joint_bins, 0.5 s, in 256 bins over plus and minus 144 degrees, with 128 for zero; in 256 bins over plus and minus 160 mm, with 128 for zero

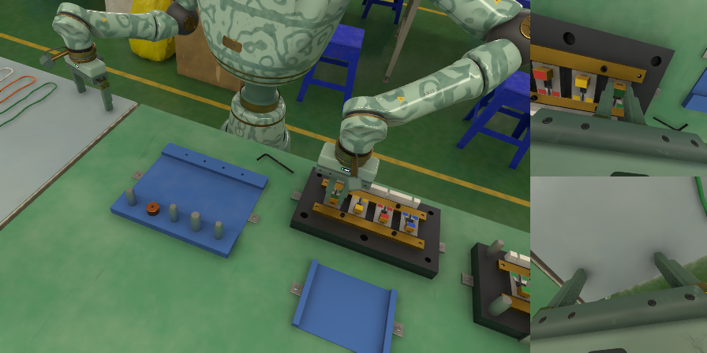R joints 6 -2 14 102 130 131 118, 359 -310 14, 0 0 -100, 0 -100 0, 110. L joints -10 76 -25 120 79 -78 77, 263 399 63, 0 0 -100, 28 -96 0, 17. Torso joints 432. Base. Camera 794 529 644, -59 -35 -73, -60 80 11

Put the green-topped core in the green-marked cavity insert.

128 128 128 128 128 128 128 255 128 127 128 127 127 128 127 0 128 128 128 128
